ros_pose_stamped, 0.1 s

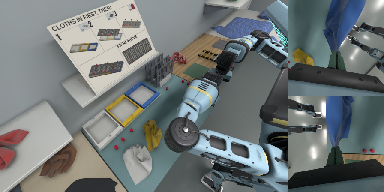R 401 -101 191, 0 0 -100, 96 28 0, 2. L 385 107 193, 0 1 -100, -98 -18 0, 2. Base. Camera 282 596 821, 50 -42 -76, -71 -69 -9
right_pose: {position: {x: 0.4010, y: -0.1010, z: 0.1914}, orientation: {x: 0.600, y: 0.800, z: -0.002, w: 0.001}}
right_gripper: {position: 0.0023}
left_pose: {position: {x: 0.3849, y: 0.1068, z: 0.1928}, orientation: {x: -0.768, y: 0.640, z: 0.003, w: 0.003}}
left_gripper: {position: 0.0024}
base: {forward: 0.0000, left: 0.0000, turn_left: 0.000}

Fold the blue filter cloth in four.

right_pose: {position: {x: 0.3960, y: -0.0919, z: 0.2202}, orientation: {x: 0.628, y: 0.778, z: -0.004, w: -0.001}}
right_gripper: {position: 0.0000}
left_pose: {position: {x: 0.3835, y: 0.1190, z: 0.2211}, orientation: {x: -0.754, y: 0.656, z: 0.005, w: 0.005}}
left_gripper: {position: 0.0000}
base: {forward: 0.0000, left: 0.0002, turn_left: 0.000}
